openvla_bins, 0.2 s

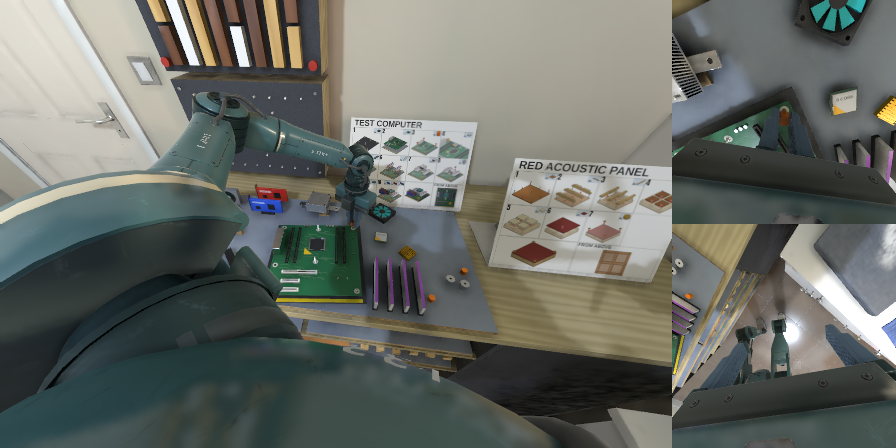R 388 186 147, 0 71 70, 69 50 -51, 110. L 54 -7 695, 0 72 70, 77 44 -45, 14. Base. Head 46 44. Camera 545, 0 -71 -70

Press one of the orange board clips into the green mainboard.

128 128 128 128 128 128 255 129 134 133 128 128 128 1 128 128 128 128 128
